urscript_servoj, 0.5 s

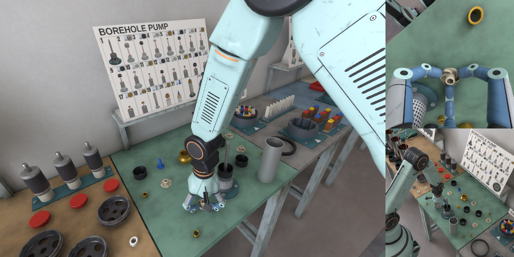R joints -12 33 123 -6 16 -12, 370 82 800, 0 0 -100, 87 49 0, 33, tips 0 -25 132, 22 12 132, -21 12 132. Torso joints 269. Base. Camera 75 308 1336, 70 -46 -55, -57 -82 -3
servoj([-0.2022, 0.5716, 2.1500, -0.1097, 0.2799, -0.2041])
rq_move(196)
set_thumb([0.000, -0.025, 0.132])
set_index([0.022, 0.012, 0.132])
set_middle([-0.021, 0.012, 0.132])
set_torso([0.269])
set_base([0.000, 0.000, 0.0000])

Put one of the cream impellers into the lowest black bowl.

servoj([-0.1949, 0.3776, 2.1707, -0.0684, 0.4502, -0.1563])
rq_move(222)
set_thumb([0.000, -0.021, 0.130])
set_index([0.015, 0.009, 0.128])
set_middle([-0.015, 0.009, 0.128])
